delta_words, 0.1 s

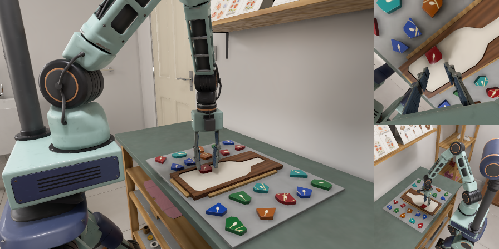R 60 349 745, 0 100 0, 99 0 15, 48. Base. Camera 419, -1 27 96, 100 3 0

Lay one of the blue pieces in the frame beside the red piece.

R right 3 up 2 near 56 cw 16 B500500500
